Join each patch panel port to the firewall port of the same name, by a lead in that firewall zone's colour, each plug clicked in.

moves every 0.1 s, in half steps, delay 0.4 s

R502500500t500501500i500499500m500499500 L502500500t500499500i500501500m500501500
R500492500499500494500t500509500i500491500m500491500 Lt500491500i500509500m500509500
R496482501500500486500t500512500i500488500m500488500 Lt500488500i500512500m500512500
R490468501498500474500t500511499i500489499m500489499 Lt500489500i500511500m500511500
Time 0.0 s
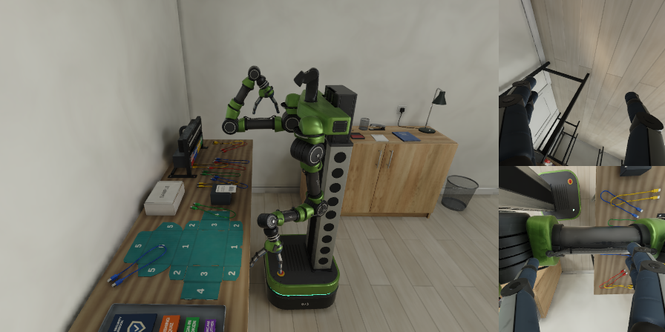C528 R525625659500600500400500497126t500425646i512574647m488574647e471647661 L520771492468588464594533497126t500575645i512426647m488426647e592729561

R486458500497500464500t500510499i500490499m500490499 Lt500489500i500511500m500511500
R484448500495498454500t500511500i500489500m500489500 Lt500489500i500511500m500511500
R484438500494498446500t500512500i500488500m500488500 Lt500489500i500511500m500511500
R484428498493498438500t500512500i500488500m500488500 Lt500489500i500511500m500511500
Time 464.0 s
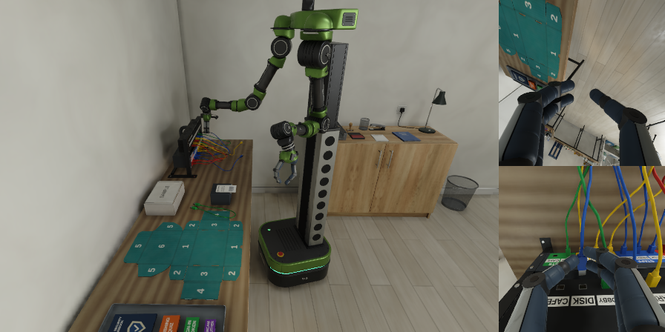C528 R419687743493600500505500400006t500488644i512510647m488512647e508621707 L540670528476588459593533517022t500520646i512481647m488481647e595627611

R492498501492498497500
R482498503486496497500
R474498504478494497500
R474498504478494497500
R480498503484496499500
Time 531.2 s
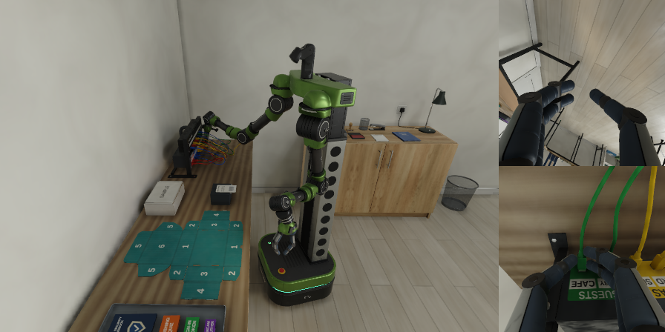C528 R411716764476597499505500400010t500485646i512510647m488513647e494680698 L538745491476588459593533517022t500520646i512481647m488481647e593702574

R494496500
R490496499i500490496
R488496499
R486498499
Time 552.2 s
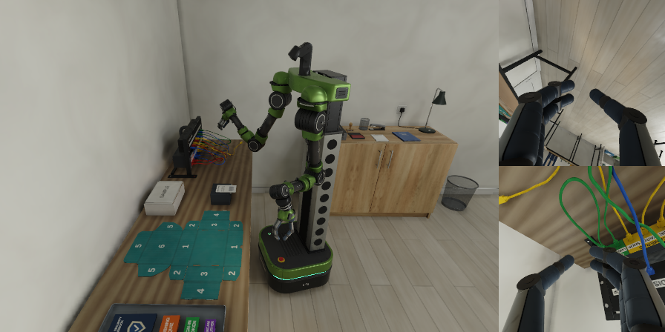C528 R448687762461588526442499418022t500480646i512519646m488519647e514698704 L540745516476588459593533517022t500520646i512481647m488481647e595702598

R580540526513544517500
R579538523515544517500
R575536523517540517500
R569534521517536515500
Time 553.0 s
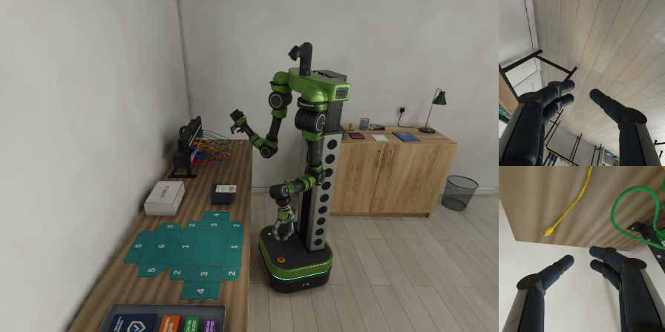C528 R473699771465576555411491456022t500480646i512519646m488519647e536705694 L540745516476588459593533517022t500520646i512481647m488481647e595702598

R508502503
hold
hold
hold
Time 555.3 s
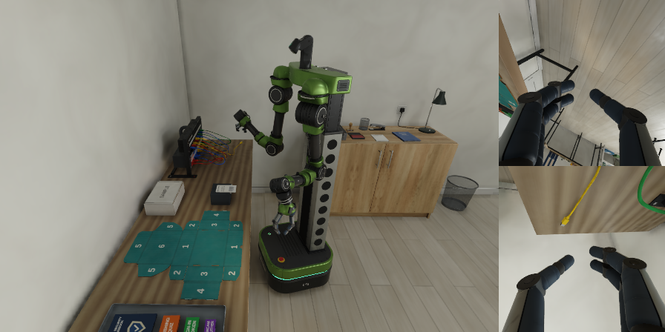C528 R482694775469568566406487469022t500480646i512519646m488519647e544697689 L540734516476588459593533517022t500520646i512481647m488481647e595693598

R502444500e498444500 L502444500e500444500
R502444500e500444500 L502446500e500444500
R502442500e498444500 L502444500e500444500
R502444498e500444500 L502444500e500444500
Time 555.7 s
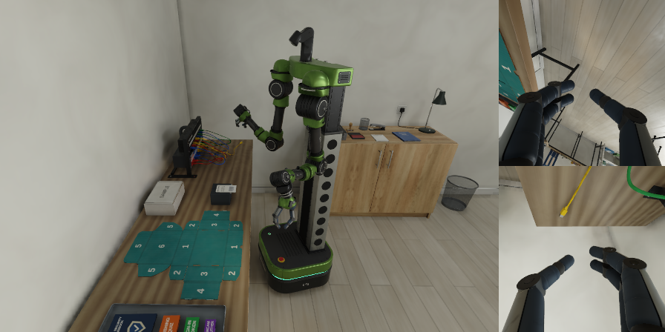C528 R482684775469568566406487469022t500480646i512519646m488519647e543688690 L540725516476588459593533517022t500520646i512481647m488481647e595684598

R502446498e500444500 L502446500e500444500
R502444498e500444500 L502446498e500444500
R502442500e498444500 L500444498e500444500
R502442500e498444502 L500442498e500444500
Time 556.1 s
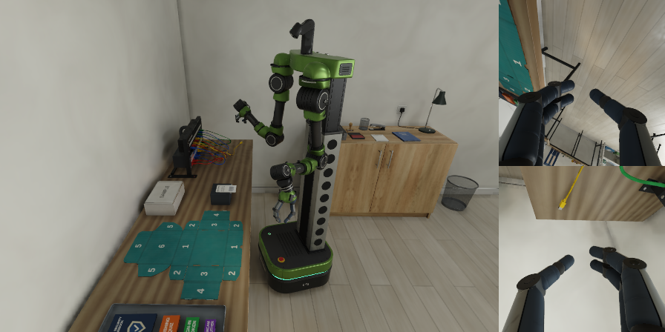C528 R482675775469568566406487469022t500480646i512519646m488519647e543679690 L540716516476588459593533517022t500520646i512481647m488481647e595675598

R502442500e498444502 L500442500e500444500
R502444500e500444500 L502444500e500444500
R502444500e500444500 L502444500e500444500
R502446500e500444500 L502446500e500444500
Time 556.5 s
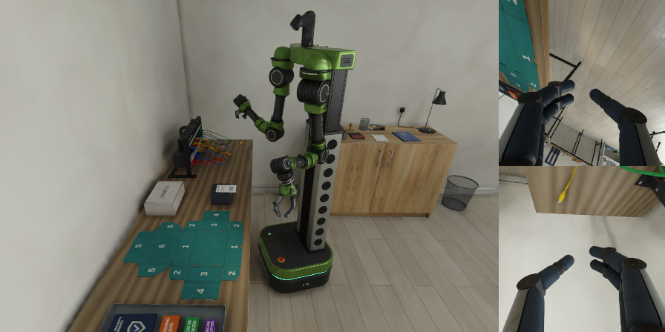C528 R483667775469568566406487469022t500480646i512519646m488519647e543670690 L540707516476588459593533517022t500520646i512481647m488481647e595666598

R502446498e500444500 L502446500e500444500
R502444498e500444500 L502446500e500444500
R502446498e500444500 L502448500e500444500
R502452500e502444498 L502454498e502444502
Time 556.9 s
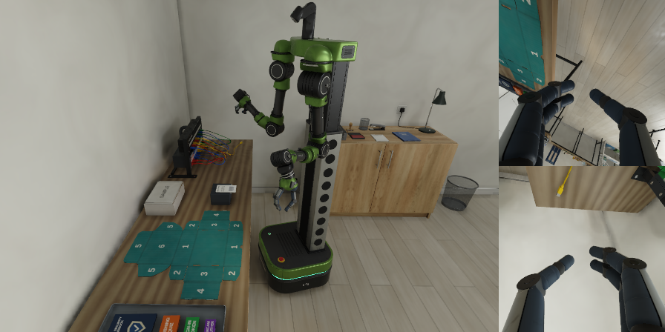C528 R482658775469568566406487469022t500480646i512519646m488519647e543661690 L540698516476588459593533517022t500520646i512481647m488481647e595658598

R502464500e504452496 L502466498e502452502
R502478500e504468498 L502478500e502468502
hold
hold
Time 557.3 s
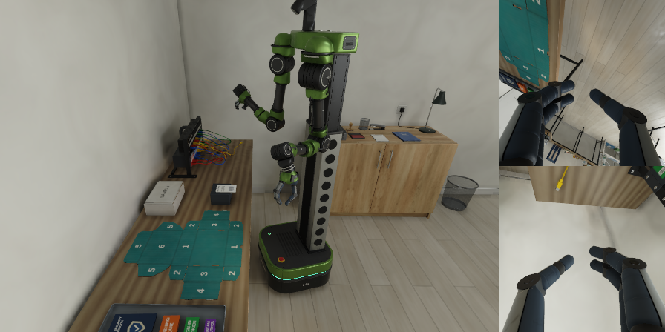C528 R482649775469568566406487469022t500480646i512519646m488519647e543653689 L540689516476588459593533517022t500520646i512481647m488481647e595649598

hold
hold
B499495500
B496483500
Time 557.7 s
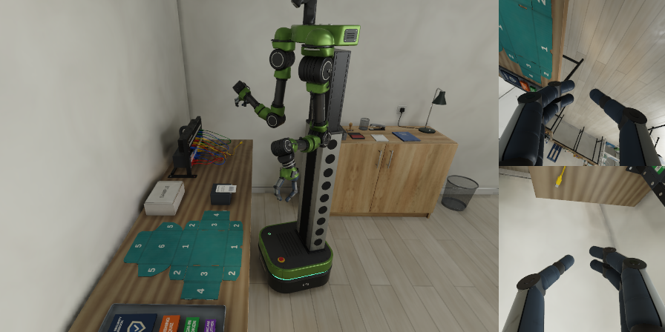C528 R482645775469568566406487469022t500480646i512519646m488519647e544647689 L540685516476588459593533517022t500520646i512481647m488481647e595643598

B492468499
B489457499
B488453499
B489457499
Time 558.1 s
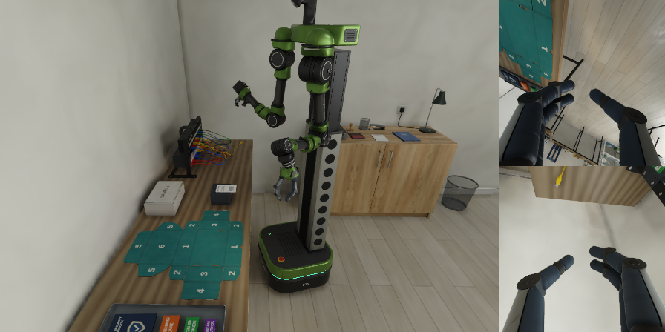C528 R482644775469568566406487469022t500480646i512519646m488519647e544646690 L540685516476588459593533517022t500520646i512481647m488481647e595643599

B492469499
B496486500
hold
hold
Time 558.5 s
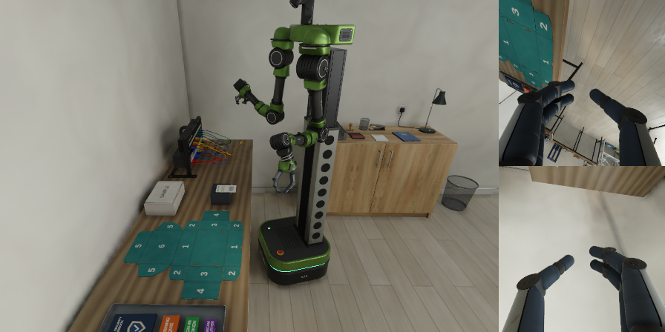C528 R483645795469568566406487470022t500480646i512519646m488519647e544646706 L540684536476588458593533516022t500520646i512481647m488481647e595642615

hold
L500496506
hold
hold
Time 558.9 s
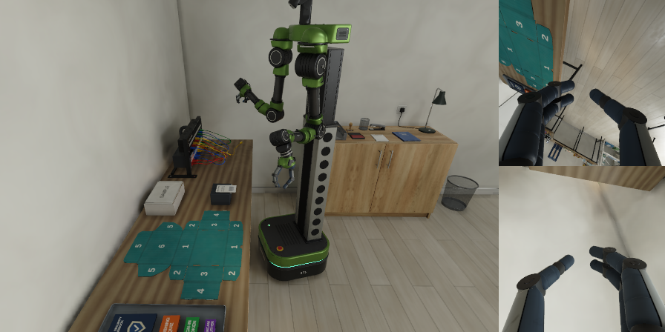C528 R483644800469568566406487470022t500480646i512519646m488519647e545647714 L540685541476588459593533517022t500520646i512481647m488481647e594643624

hold
hold
hold
hold
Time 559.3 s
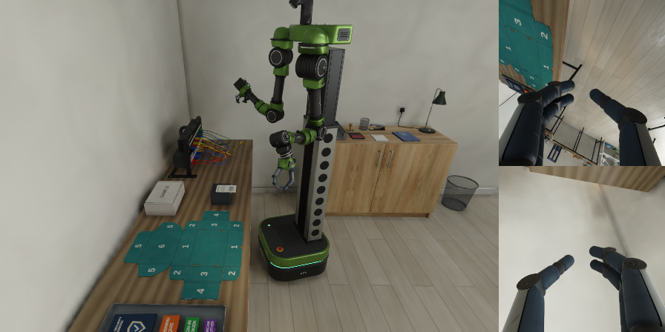C528 R483645800469568566406487470022t500480646i512519646m488519647e544646714 L540685541476588459593533517022t500520646i512481647m488481647e595643623

hold
hold
hold
R502522502494502500500
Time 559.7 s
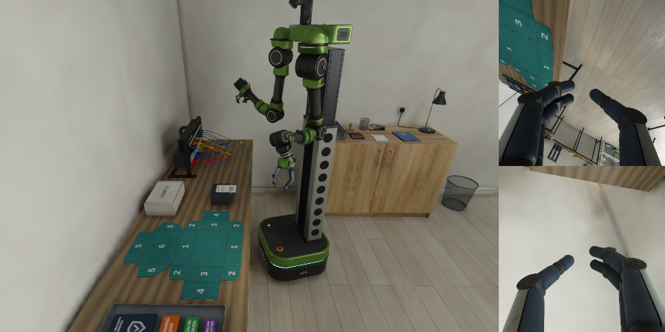C528 R483644800469568566406487470022t500480646i512519646m488519647e544646714 L540685541476588459593533517022t500520646i512481647m488481647e595643623

R502546500486506499500
R502580500476510498500
R500602500470514498500
R500622502464518498500
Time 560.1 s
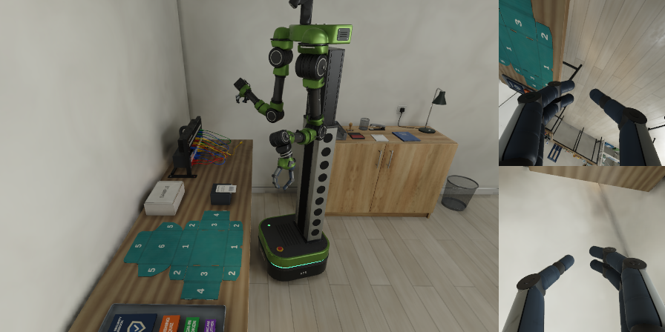C528 R483645800469568566406487470022t500480646i512519646m488519647e544646714 L540685541476588459593533517022t500520646i512481647m488481647e595643623

R500634504460522497500
R500642504458524497500
R502646502460526497500
R502646502462526500500
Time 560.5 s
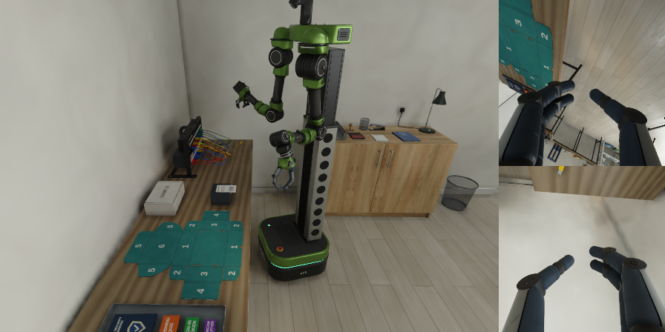C528 R483657800473576559404484477022t500480646i512519646m488519647e544646715 L540685541476588459593533517022t500520646i512481647m488481647e595643623

R502644502462528498500
R502640502462532498500
R500632502462534496500
R500620502464534494500
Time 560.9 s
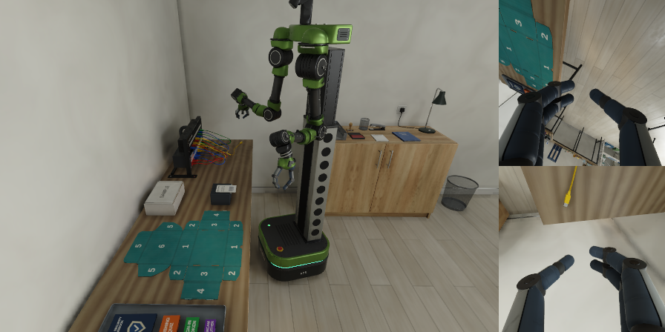C528 R483681800481588544402482493022t500480646i512519646m488519647e540646719 L540685541476588459593533517022t500520646i512481647m488481647e595643623

R500604502467532490500
R502582502471528488500
R502564500475524488500
R502546500479518489500
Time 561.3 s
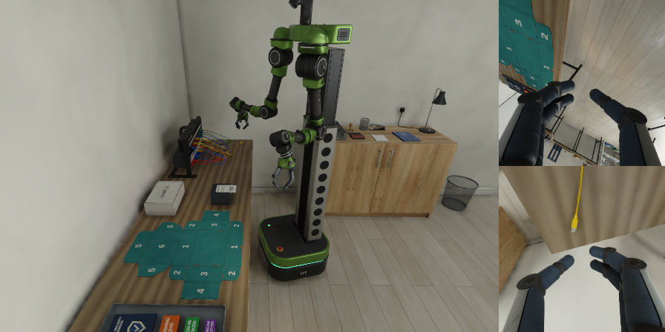C528 R483703801489596527402485514022t500480646i512519646m488519647e534644726 L540685541476588459593533517022t500520646i512481647m488481647e595643623

R502532500485514491500
R502518500490510493500
hold
hold
